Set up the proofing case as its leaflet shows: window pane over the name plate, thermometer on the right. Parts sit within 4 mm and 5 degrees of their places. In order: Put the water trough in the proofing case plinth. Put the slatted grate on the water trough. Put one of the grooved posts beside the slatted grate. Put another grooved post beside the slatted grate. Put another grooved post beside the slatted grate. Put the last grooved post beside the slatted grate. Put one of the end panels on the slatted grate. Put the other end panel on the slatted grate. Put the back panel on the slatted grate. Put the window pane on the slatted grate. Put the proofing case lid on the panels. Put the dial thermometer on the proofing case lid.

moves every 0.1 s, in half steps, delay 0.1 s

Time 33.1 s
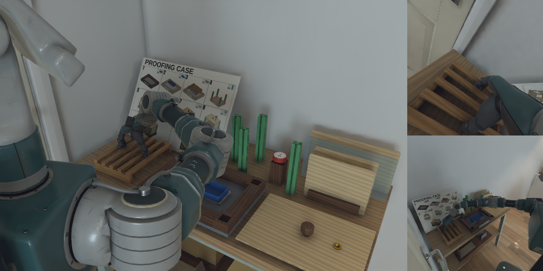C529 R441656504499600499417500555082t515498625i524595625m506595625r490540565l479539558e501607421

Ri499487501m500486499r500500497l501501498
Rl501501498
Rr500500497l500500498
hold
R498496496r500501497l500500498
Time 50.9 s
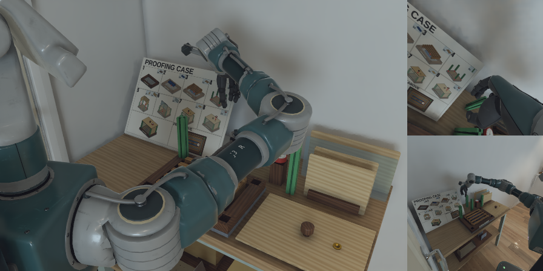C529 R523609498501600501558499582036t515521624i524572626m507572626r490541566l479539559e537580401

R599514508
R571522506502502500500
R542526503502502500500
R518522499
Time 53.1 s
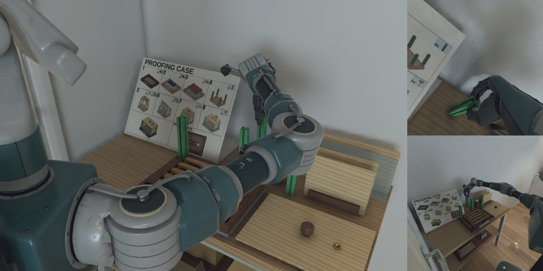C529 R547625500500600501559499581027t515525625i524567626m507567626r490541566l479539559e541589397

Rt500505500i500493500m500494500
Rt501505499i500497499m499498499
Rt501513496i499494498m499496498r500500498l500500499
Rt502521493i498492497m499493496r500500497l501500497
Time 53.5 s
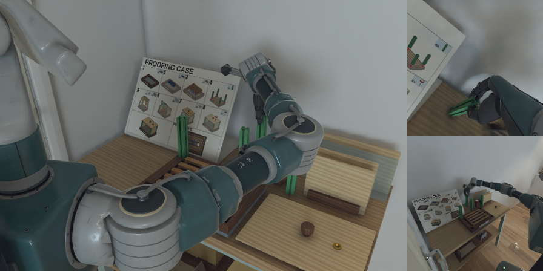C529 R547625501500600501559499581020t515527625i524562626m507563626r490541566l479539559e541589397

Rt502522492i498490496m500491495
Ri498488496m500489496r500500497l501501497
Rt502521493i498487496r500500497
Rm499489496r500500497l500500498
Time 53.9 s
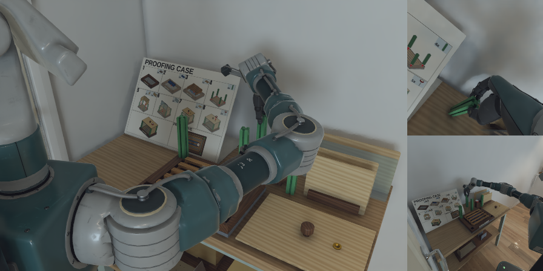C529 R547626501500600501559499581018t515530624i524563626m507563625r490541562l479540556e541589397

Ri498488496r500500497l500500498
hold
R496494498r500501497l500501498
R496476498500498500500e496486502
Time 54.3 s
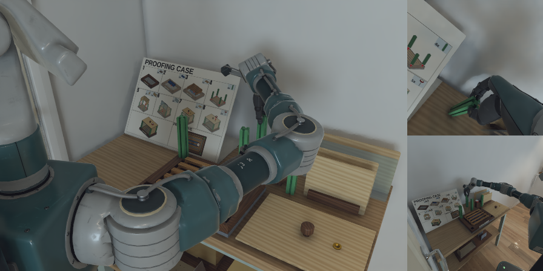C529 R547626501500600501559499581018t514530624i523563626m506563625r490540559l479540553e541589397

R492452499500492500500e496478502
R480424496502480500500r499501498l500501499e500470498
R459408493500468500500
R429408490500458500500
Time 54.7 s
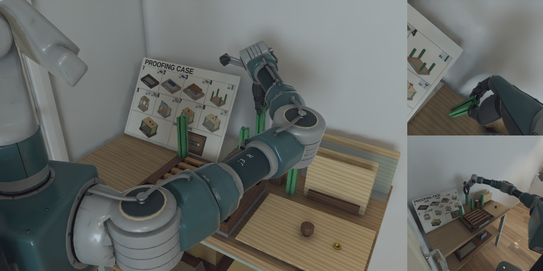C529 R544615500500600502550499587018t514530624i523563626m506563626r490542557l478541552e541584397

R400420484500450500500
R382438477500448500500
R375452470500450500500e498488498
R373468462500450500500e500492498
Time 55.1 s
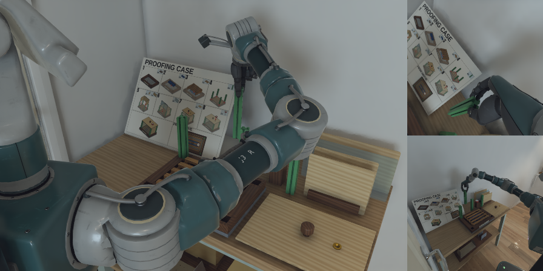C529 R523599497499600502517498599018t514530624i523562626m506563625r490542556l478541551e541579397

R372476454500448500500e498496502
R373484446500448500500
R377490439500448500500
R380496433498450502500
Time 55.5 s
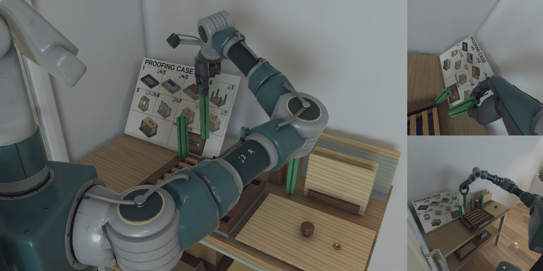C529 R497595487500600503479497598018t514530624i523562626m506563625r490542556l478541551e541578396

R382498427498450502500
R387506421498448502500e498512504
R393516416498448500500e498512504
R405532415498450500500e498520504
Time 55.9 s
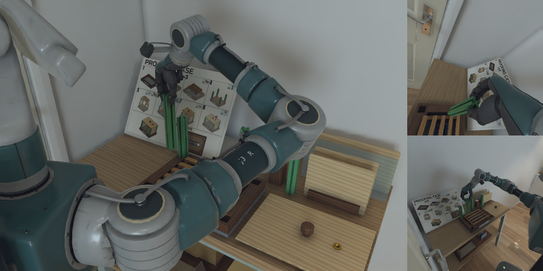C529 R473595472499600502445498583018t514530624i523562626m506563625r490542556l478541551e540580397

R418546422498454502500
R443558442498462502500
R467558466498470502500
R485548485498482500500
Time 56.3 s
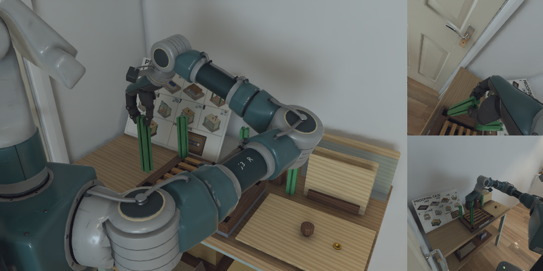C529 R459605458499600502422498562018t514530624i523562626m506563625r490542556l478541551e540585398

R494530494
R496514496
hold
hold
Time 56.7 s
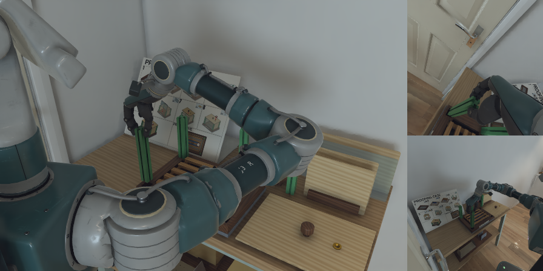C529 R458611457499600501418498558018t514530624i523562626m506563625r490542556l478541551e541590398

hold
hold
hold
hold
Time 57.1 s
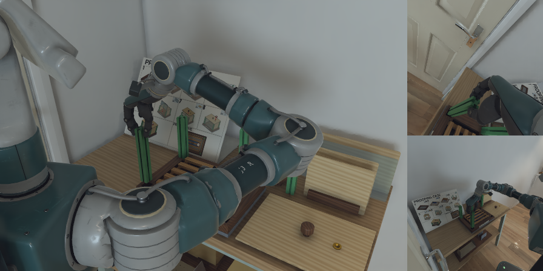C529 R458611457499600501419498558018t514530624i523562626m506563625r490542556l478541551e541590398

R498506498
R498516498502498502500
R498520498
R498522498500500500500
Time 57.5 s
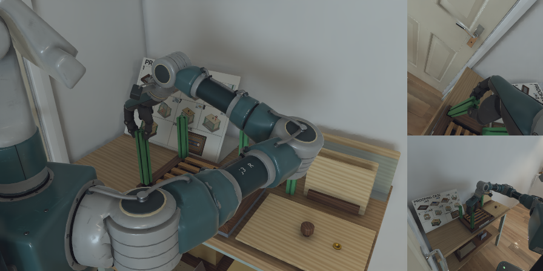C529 R458614457498600502418497557018t514530624i523562626m506563625r490542556l478541551e541591397

R498526496
R498528496
R498524498
R498520498
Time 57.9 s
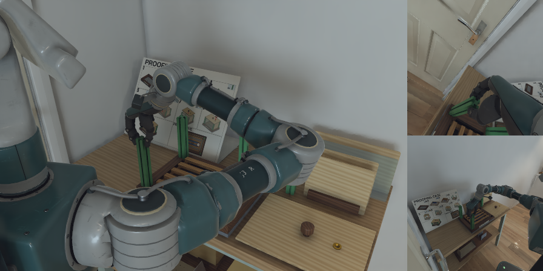C529 R458620457498600501418498558018t514530624i523562626m506563625r490542556l478541551e542594397

R496512498
hold
hold
R498498498
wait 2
R498500498t501511497i499494498m500494498
Rt499500500i500499500m500499500
Rt500499500i500501500m500501500
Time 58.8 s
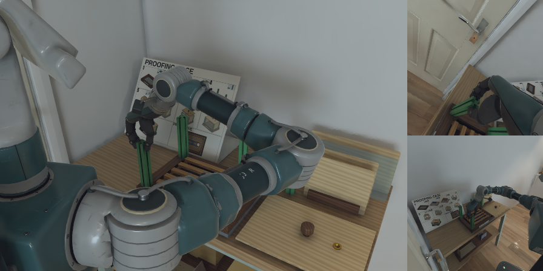C529 R458622457498600501418498558019t514529624i523563626m507563626r490542556l478541551e542596396

Rt500499500i500502500m500502500
Rt500499500i500502500m500502500
Rt500498500i500503500m500503500
Rt501494500i500506500m500506500r500500503l500499502
Rt501496500r500499504l501498505
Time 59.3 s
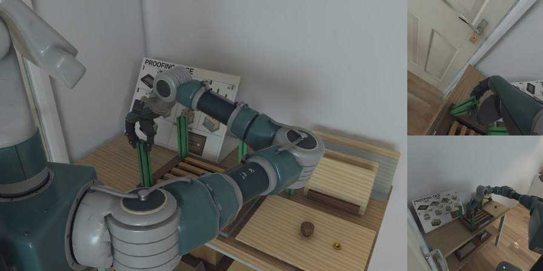C529 R458622457498600501418498558025t514526625i524566626m507567626r490542556l478541551e542596396

Rr501497504
Rr500499505l500499502
Rr500500504l500500502
Rr500501503
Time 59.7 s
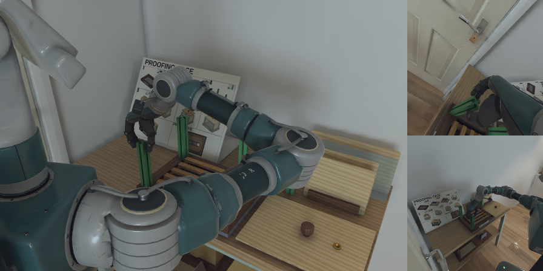C529 R458622457498600501418498558033t515523625i524571626m507571626r490540562l478539556e542596396

Rr500500502
Rr500500502l500500502
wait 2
R500468500t500499500i500501500m500501500l501500501e502480500
R508438503500498500500
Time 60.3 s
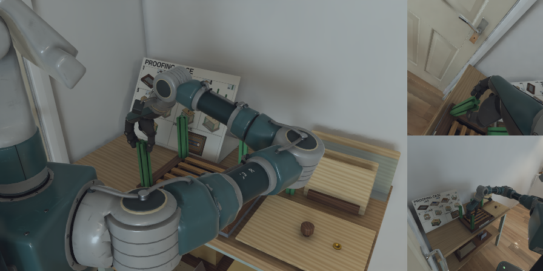C529 R458622457498600501418498558034t515522625i524571626m507571626r490540566l478539559e542596396

R543434515500494500500
R580450526500492500500
R611470535500490500500
R623486538500490500500
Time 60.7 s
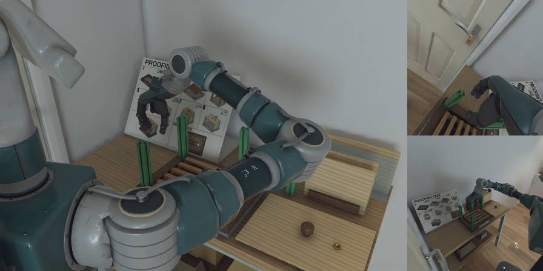C529 R470609461498600502416497554035t515522625i524572626m507572626r490540566l479539559e544591394

R626496540500490498500
R624498540500490498500e509496487
R623500538500488498500
R623500538500488498500
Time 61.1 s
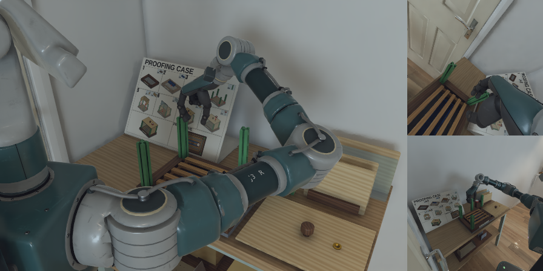C529 R497608470497600501412497547035t515522625i524572626m507572626r490540566l479539559e547591390

R613502535500490498500
R603504534500492498500
R584510525500492498500
R564516519500494498500
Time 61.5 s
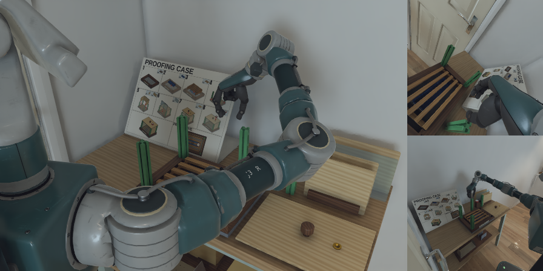C529 R521609477497600501409497540035t515522625i524572626m507572626r490540566l479539559e544590393

R541522513502494498500
R525526508
R510518501500498498500
hold
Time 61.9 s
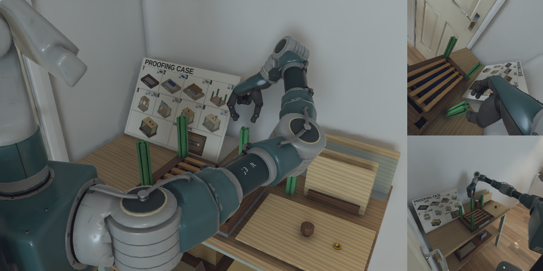C529 R530614480497600501407496537035t515522625i524572626m507572626r490540566l479539559e541589397

R496498498
hold
hold
hold
R496522496500500498500
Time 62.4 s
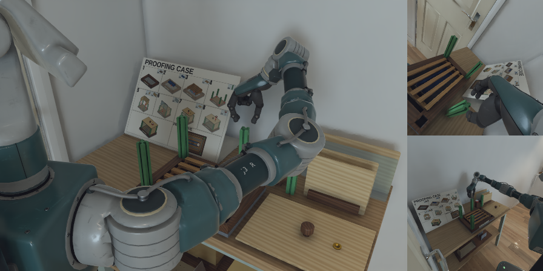C529 R530615480497600501407497537035t515522625i524572626m507572626r490540566l479539559e541590398

R496544496e505520490
R496552496e506522494
R498540498e502518494
R496522498502498500500
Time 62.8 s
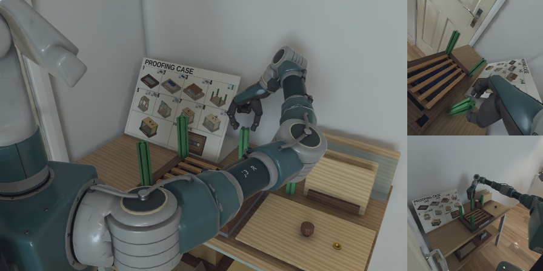C529 R530622480498600501407498537035t515522625i524572626m507572626r490540566l479539559e542593396

hold
hold
hold
Rt500506500i500493500m500494500
R498500498
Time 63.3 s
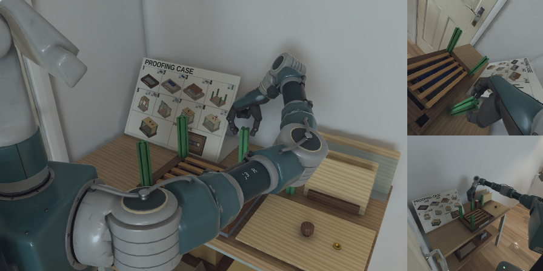C529 R530625480498600501407498536035t515522625i524572626m507572626r490540566l479539559e542594396

Rt500506500i500493500m500494500
Rt500505500i500493500m500493500
Rt500505500i500493500m500494500
Rt500500499i500498499m500493499
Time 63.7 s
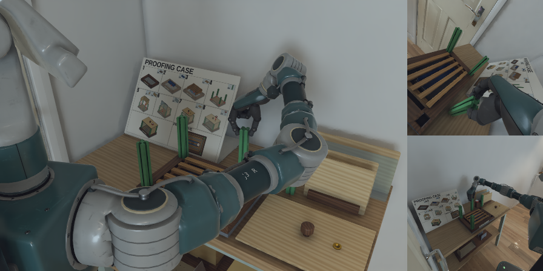C529 R530625480498600501407498536022t515528625i524564626m507565626r490540566l479539559e542594396

Rt501509498i499495498m499496498r500500499
Rt502518495i499492497m499494497r500500497l500500497
Rt502525493i498490497m499492496
Rt502523493m500491496r500500497l501500497
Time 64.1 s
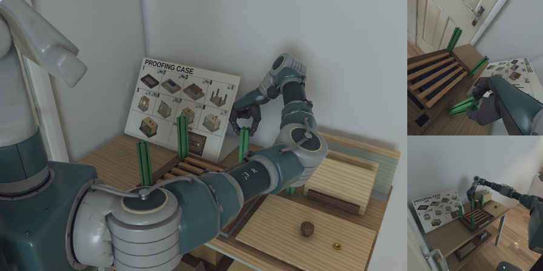C529 R530625480498600501407498536019t515528625i524562626m506562626r490540565l479539559e542594396

Ri498488496m500490495r500500497l501501498
Rl501501498
Rr500500497l500500498
Rl500500498
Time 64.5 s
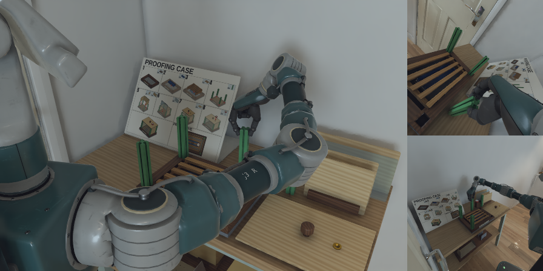C529 R530625480498600501407498536018t515529625i524562626m507562626r490540561l479540555e542594396

Rr500501497l500500498
R498488498
R498470498r500501498l500501498
R498448494500504500500
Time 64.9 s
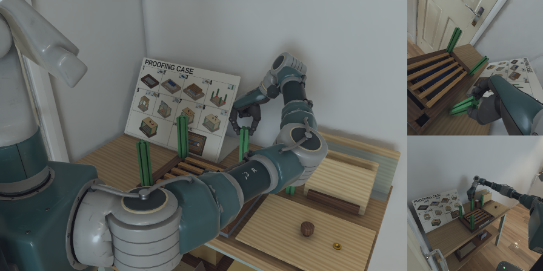C529 R530624480498600501407498536018t515529625i524562626m507562626r490541558l479540553e542594396

R499432486500506500500r499501498
R506436469500510500500
R512454447500516500500
R519474430500520500500
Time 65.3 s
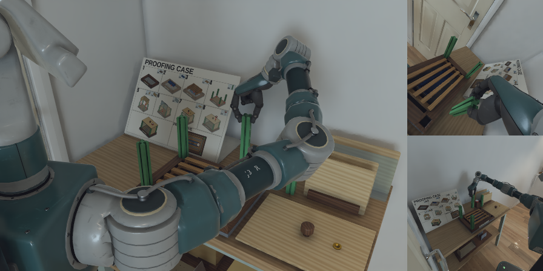C529 R531612476498600501409498542018t515529625i524562626m507562625r490542556l478541551e544590394

R522484424500520502500e551504412
R519492430500520502500e542502420
R513496441500516500500
R509502461500510500500
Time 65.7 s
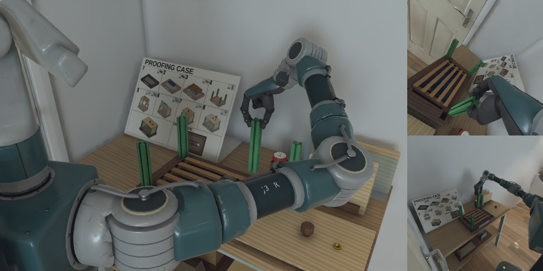C529 R536610461498600502416498555018t515529625i524562626m507562625r490542556l478541551e555591376

R505508482
R500512496
hold
hold
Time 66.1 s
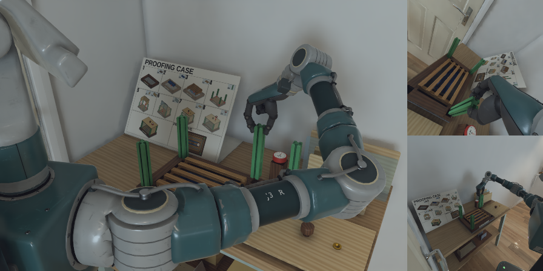C529 R537612458498600502418497557018t515529625i524562626m507562625r490542556l478541551e557592370

hold
hold
hold
hold
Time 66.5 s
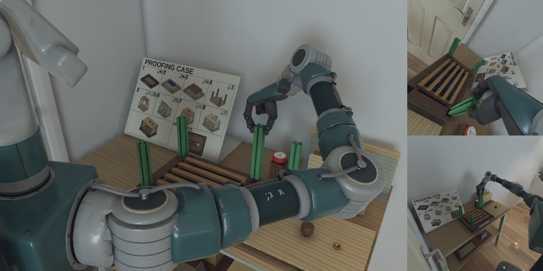C529 R537612458498600502418497557018t515529625i524562626m507562625r490542556l478541551e557592370

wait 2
R496502498498502498500
R496508498496504498500t503522492m499490496r500501500l500501500
R496510498496504498500
R498510496
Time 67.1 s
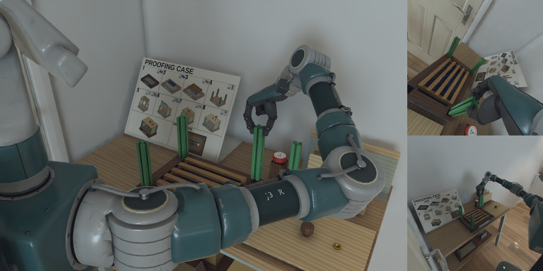C529 R537613458499600500419499558018t515529625i524562626m507562625r490542556l478541551e557592370

R498512496
R498516498
R498522498
R498530498
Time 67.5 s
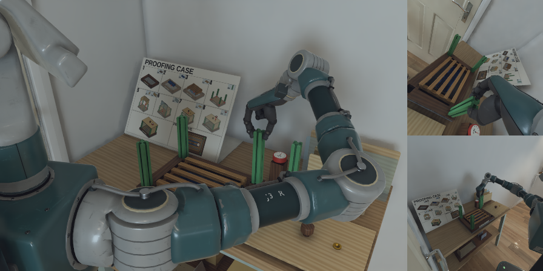C529 R537615457499600500419499559018t515529624i524562626m507562626r490543556l478542551e557593370

R500538498
R502542498
hold
hold
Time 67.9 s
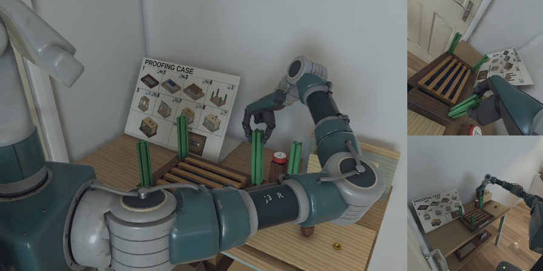C529 R536619458499600500419499559018t515529624i524562626m507562625r490543556l478542551e557595369

R502518496
hold
hold
R500500496500500500500
R498482496
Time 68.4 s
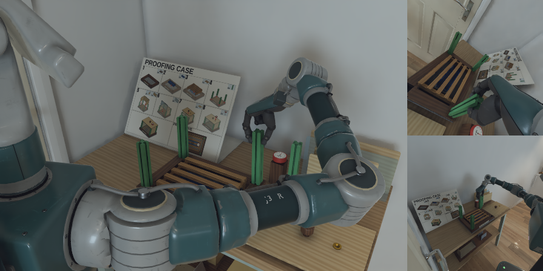C529 R536619458499600500419499559018t515529624i524562626m507563625r490543556l478542551e557595369

R496474498
R494468498
R494474496
R496482496
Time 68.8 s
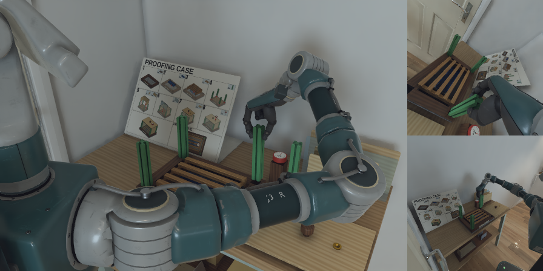C529 R536615457499600500419499559018t515529624i524562626m507563626r490543556l478542551e557594369

hold
hold
hold
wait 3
R500510500502500502500
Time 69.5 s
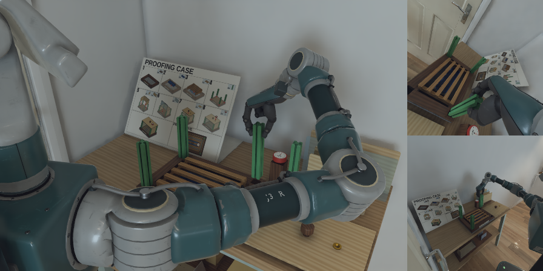C529 R536614457499600500419499559018t515529624i524562626m507563626r490543556l478542551e557593370

R502522502504500506500
R502522502
R500514498502500502500
R496516498
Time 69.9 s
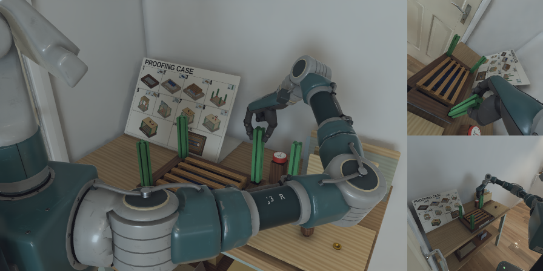C529 R537618458496600502419495559018t515529624i524562626m507563626r490543556l478542551e558595369

R496520498e502502494
R498514498
hold
hold
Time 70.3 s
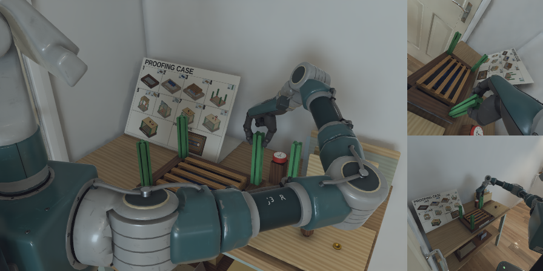C529 R537621458496600503419495559018t515529624i524562626m507563626r490543556l478542551e558595367

hold
Rt504521493
hold
hold
R496508498
